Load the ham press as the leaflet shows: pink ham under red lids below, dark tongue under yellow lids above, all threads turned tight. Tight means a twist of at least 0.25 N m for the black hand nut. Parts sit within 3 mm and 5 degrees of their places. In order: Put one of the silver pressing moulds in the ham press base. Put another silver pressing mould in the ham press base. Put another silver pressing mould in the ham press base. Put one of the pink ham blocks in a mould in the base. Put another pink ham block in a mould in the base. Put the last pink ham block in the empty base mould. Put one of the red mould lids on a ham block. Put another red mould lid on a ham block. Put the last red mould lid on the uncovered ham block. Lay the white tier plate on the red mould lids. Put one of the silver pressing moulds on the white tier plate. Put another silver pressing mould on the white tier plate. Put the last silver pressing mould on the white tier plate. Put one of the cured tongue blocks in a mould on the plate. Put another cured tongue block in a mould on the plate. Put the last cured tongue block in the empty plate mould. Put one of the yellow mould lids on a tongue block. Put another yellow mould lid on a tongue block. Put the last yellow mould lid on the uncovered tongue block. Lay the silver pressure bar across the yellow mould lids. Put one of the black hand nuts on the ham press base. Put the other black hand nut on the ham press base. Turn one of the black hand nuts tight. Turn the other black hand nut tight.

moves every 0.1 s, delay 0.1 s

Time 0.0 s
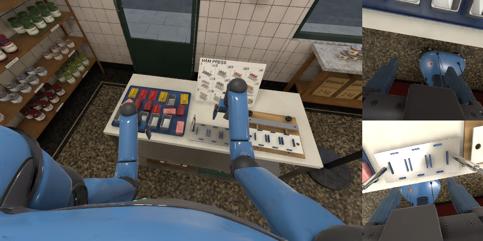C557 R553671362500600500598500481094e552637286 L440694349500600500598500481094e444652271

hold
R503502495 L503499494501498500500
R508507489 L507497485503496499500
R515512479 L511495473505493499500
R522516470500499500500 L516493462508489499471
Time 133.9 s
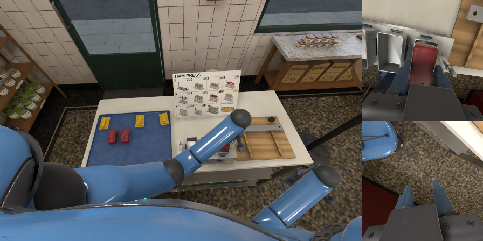C557 R619694281500600500564500576039e555654236 L551677333500599510600500504045e487638283

L501515500
L500514500
L500512499
L500508499
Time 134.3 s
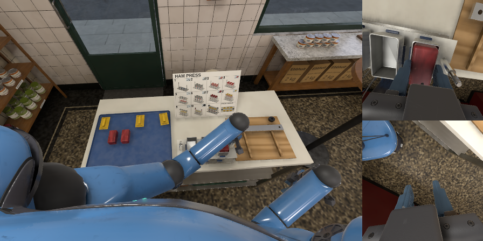C557 R619694281500600500564500576039e555654236 L551683334499599510600500504045e486639282

L500504500
hold
hold
hold
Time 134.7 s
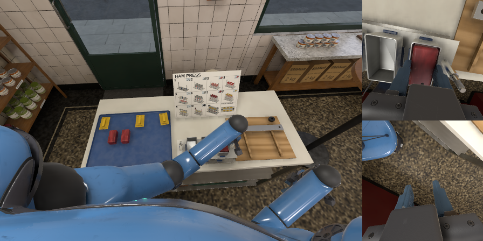C557 R619694281500600500564500576039e555654236 L551686334500599510600500504045e486639282

L499500500500499500512
hold
hold
L500499499
hold
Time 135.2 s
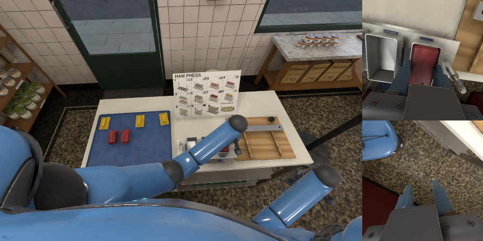C557 R619694281500600500564500576039e555654236 L551686334499599510600500505045e486639282

hold
L499494500
L496485501501500499500
L487478504502500499500
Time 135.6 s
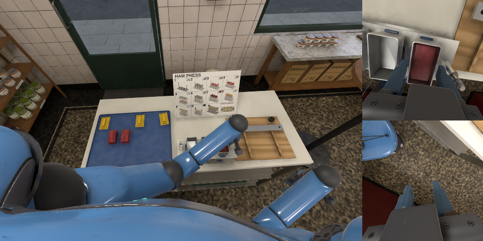C557 R619694281500600500564500576039e555654236 L551685333499599510600500505057e486639282

L473477507502500499500
L461482509502500499500
L452491510
L447498510
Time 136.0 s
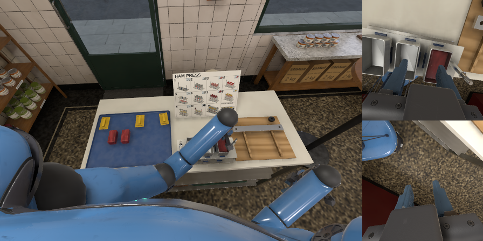C557 R618694281500600500564500576039e555654236 L540676336502599514600498505057e479643281

L446502510500499501500
L446506510500499502500
L447508510
L447509509499500502500
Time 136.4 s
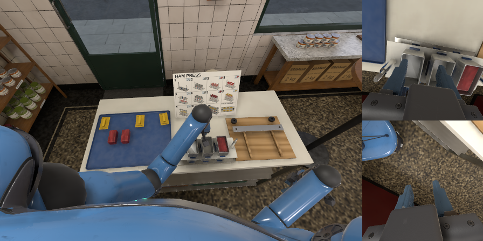C557 R619694281500600500564500576039e555654236 L513677341501599514600499505057e467648277

L447511509
L447512509499499502500
L447512509
L448512509499500501500
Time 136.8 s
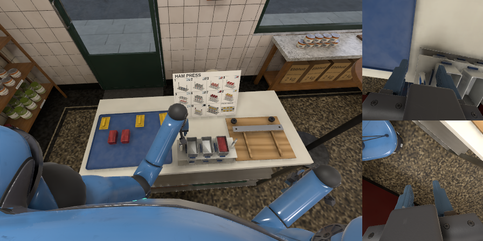C557 R619694281500600500564500576039e555654236 L493681345499599512600500506057e456651273

L448513508
L448514508
L448515508499499501500
L448515507499499500500
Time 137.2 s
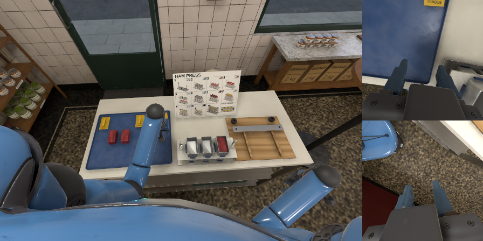C557 R619694281500600500564500576039e555654236 L466688349499599511600500506057e450652269

L449516507
L449516508
L449516508501500500500
L449517508502499500500
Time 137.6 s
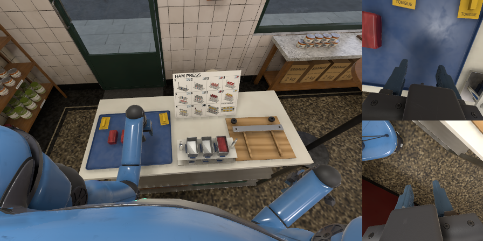C557 R619694281500600500564500576039e555654236 L444695352500600510600500506057e446653268

L449517508503499501500
L449517509504500501500
L451518509505500501500
L459515507
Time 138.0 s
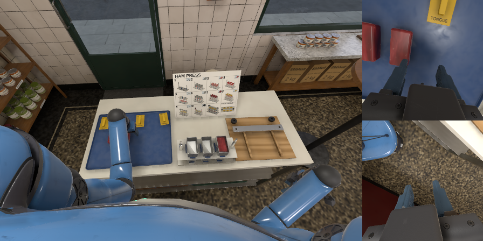C557 R619694281500600500564500576039e555654236 L421703356500599515600499507057e442652270

L471511505502499501500
L484507503
L494502501
hold
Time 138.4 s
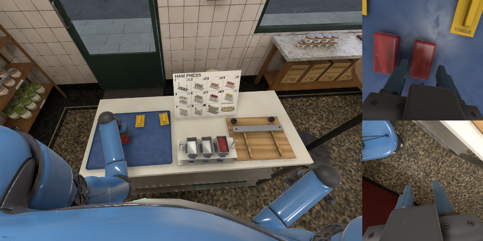C557 R619694281500600500564500576039e555654236 L410707358499598517600499508057e439651272

hold
L500500500
L499503502
L499508504
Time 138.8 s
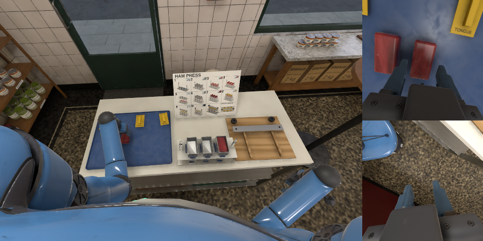C557 R619694281500600500564500576039e555654236 L410707358499598517600500508057e438651273

L500511504
L500511503
L500508502
hold
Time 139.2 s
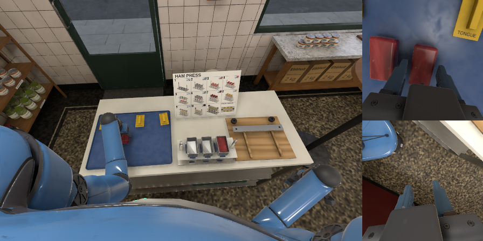C557 R619694281500600500564500576039e555654236 L410711359499598517600500508057e438651274

hold
L500499500500500500477
L500500500
hold
hold
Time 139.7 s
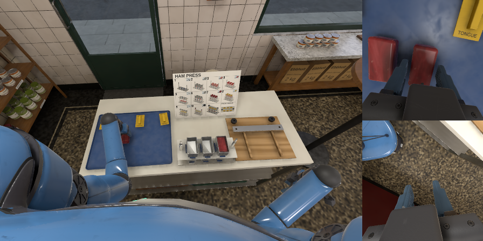C557 R619694281500600500564500576039e555654236 L410712359499599517600500508049e438651274

hold
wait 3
L501489500
L505478500
L516470498
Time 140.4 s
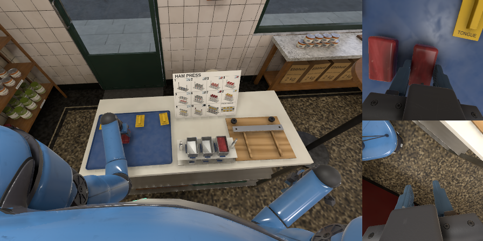C557 R619694281500600500564500576039e555654236 L410710359499598517600500508045e438651274

L529467497
L539469496500501500500
L546473495
L549477495
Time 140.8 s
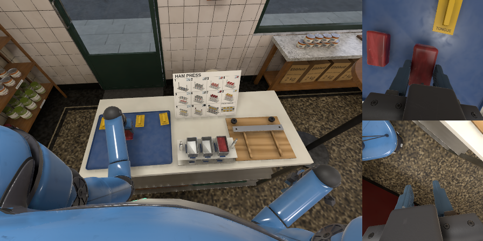C557 R619694281500600500564500576039e555654236 L422697358499598517600500507045e441652271

L550480495
L550481495
L551483495501500499500
L551484495
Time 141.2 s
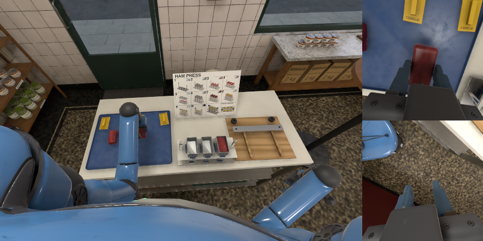C557 R619694281500600500564500576039e555654236 L443688356498598517600500507045e445652269

L552484494501501499500
L553485495501501499500
L553486496502501499500
L552486496502501498500
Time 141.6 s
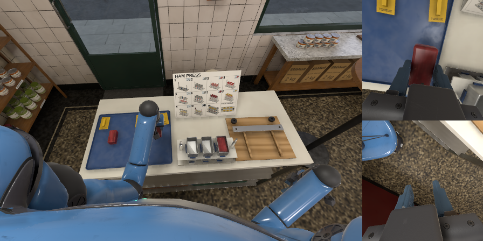C557 R619694281500600500564500576039e555654236 L466681354499598519600500506045e449652270

L552486495503500498500
L553487494503500498500
L554488492502501498500
L552490489500501498500
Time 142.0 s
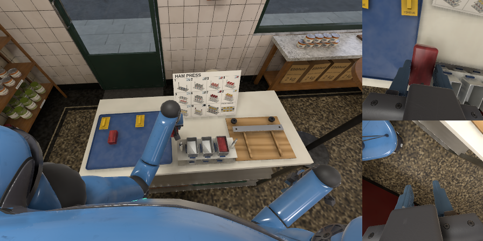C557 R619694281500600500564500576039e555654236 L487676352501597523600498506045e456651273

L551492486498501499500
L550496482497501500500
L548500477496500501500
L543505474497500502500
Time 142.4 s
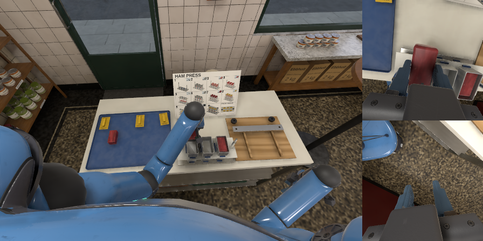C557 R619694281500600500564500576039e555654236 L513672345502598522600497505045e465649277

L536508475498501502500
L525508480498500501500
L515506487
L508504493
